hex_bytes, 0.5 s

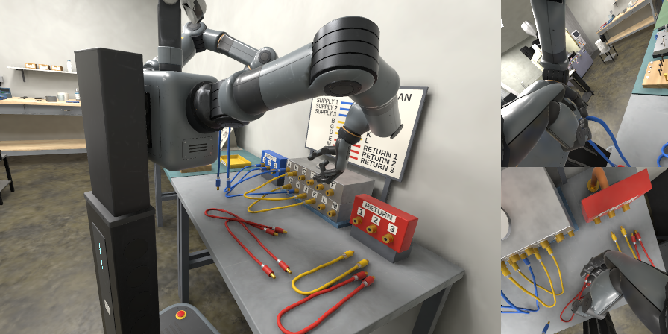R 230 223 757, -71 50 50, 40 87 -30, 47, tips 17 15 124, 26 79 125, 6 79 125, -13 41 66. L -86 76 922, -19 98 3, 97 19 -15, 0, tips 18 -39 107, 25 -55 109, 6 -45 63, -14 -43 56. Base. Camera 1279, 2 30 95, 100 -8 0

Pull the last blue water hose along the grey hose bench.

7F67FE7F780080080080F8008008008008008008008008008008008007FE8047FD800800800FFF80080080080080080080080080080080080080080096A
